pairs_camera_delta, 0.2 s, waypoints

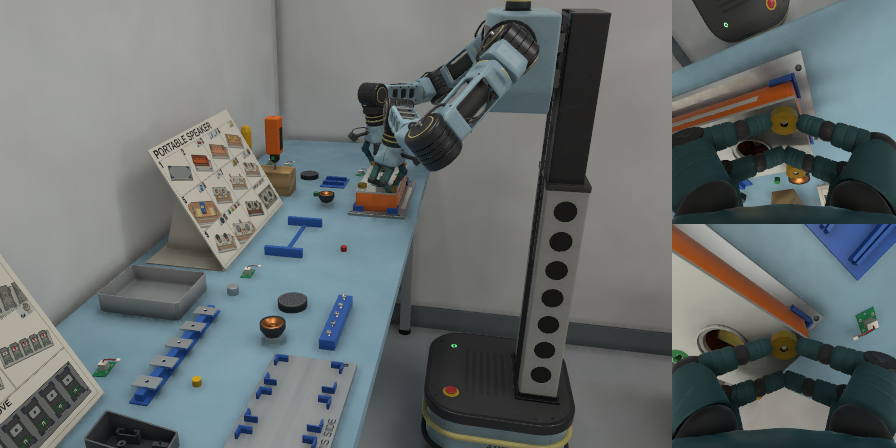R 136 -176 1810, 13 89 43, -40 -34 85, 18, tips 19 -17 108, 19 17 109, -19 5 107, -19 -5 107. L 131 -89 1598, -12 88 45, -53 33 -78, 19, tips 19 18 108, 19 -17 109, -19 -5 107, -19 6 107. Base. Camera 597, -1 -92 -39

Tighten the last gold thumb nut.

R: position x=+1 y=+4 z=-12 rotation rx=+0.2 ry=+34.1 rz=+14.2 grip=-15 thumb thumb_x=+0 thumb_y=+7 thumb_z=-4 index index_x=+0 index_y=-10 index_z=-7 middle middle_x=+0 middle_y=-7 middle_z=-6 ring ring_x=+0 ring_y=+7 ring_z=-6 | L: position x=+0 y=-1 z=+0 rotation rx=+0.0 ry=+0.0 rz=+0.0 grip=-14 thumb thumb_x=+0 thumb_y=-8 thumb_z=-5 index index_x=+0 index_y=+10 index_z=-7 middle middle_x=+0 middle_y=+8 middle_z=-6 ring ring_x=+0 ring_y=-8 ring_z=-6 | base forward=+0 left=+0 turn_left=+0.0
